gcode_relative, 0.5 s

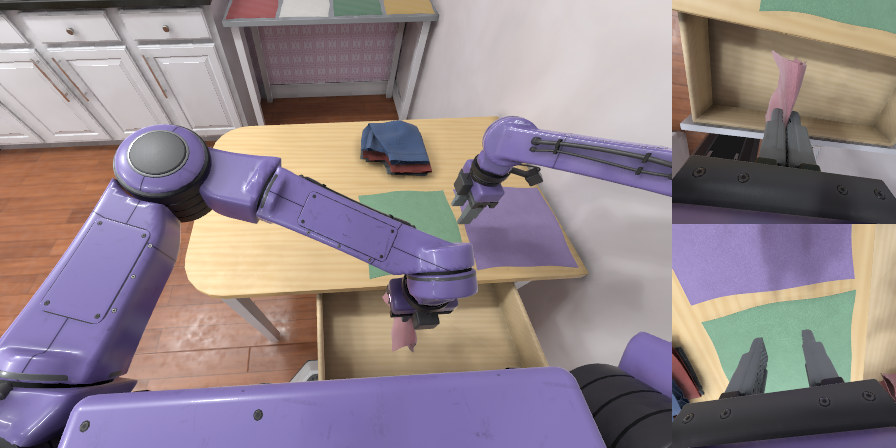R 476 -321 895, -1 0 -100, -100 1 1, 41. L 245 -147 907, 0 -4 -100, 0 -100 4, 6. Base. Head -3 58. Camera 119 -4 1432, 53 -3 -85, -5 -100 0

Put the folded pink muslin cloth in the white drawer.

T2 G91 G1 X-18.8 Y-29.2 Z-58.7 A-1.6 B-0.3 C0.0 S2.6
